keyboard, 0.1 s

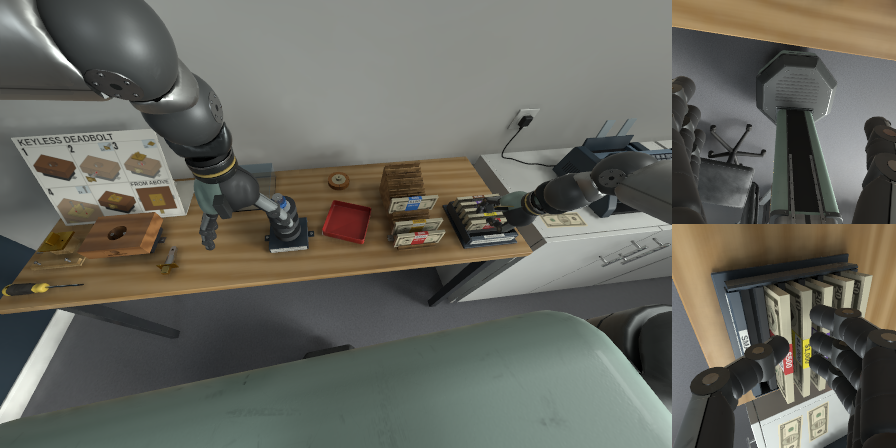R 474 554 411, -2 92 39, -11 -39 91, 16, tips 0 -5 143, 23 29 149, 0 28 148, -23 28 149. L -169 362 246, 0 100 0, 98 0 18, 126, tips 0 76 145, 23 -74 147, 0 -74 147, -23 -74 147. Base. Camera 675, 0 82 58, 100 0 0

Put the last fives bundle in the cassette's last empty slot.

R> a24 r1 s4 z2
